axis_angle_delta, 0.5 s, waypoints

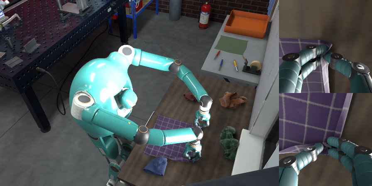R 571 -58 807, 1 0 -100, 94 34 1, 7, tips 0 -12 145, 12 11 146, -12 12 147. L 561 184 812, 0 0 -100, 100 0 0, 0, tips 0 4 142, 12 -4 144, -12 -5 145. Base. Camera 658 -836 2078, -33 63 -70, 91 42 -4

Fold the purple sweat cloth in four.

right position: 0.1 0.0 0.0; gripper: 1.9; thumb: 0.0 -0.7 0.1; index: 0.0 0.7 0.0; middle: 0.0 0.6 0.0
left position: 0.0 -0.1 -0.1; rotation: -0.95 -0.31 -0.03 0.2; thumb: 0.0 -1.6 -1.0; index: 0.0 1.1 -0.5; middle: 0.0 1.3 -0.8
base: 0.0 0.0 0.0
